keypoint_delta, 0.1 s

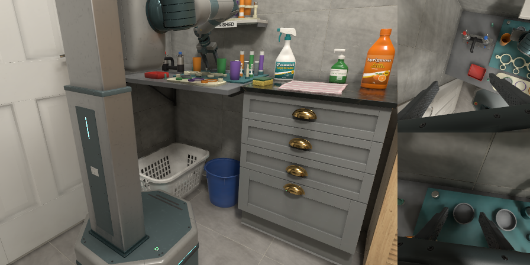R 94 173 1736, 31 85 43, 81 0 -58, 78. L -229 -241 1576, -21 95 24, 95 25 -16, 128. Base. Camera 1093, 0 35 94, 100 1 0

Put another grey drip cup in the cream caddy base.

R506515508500500500500501500 L500500500 B500500500
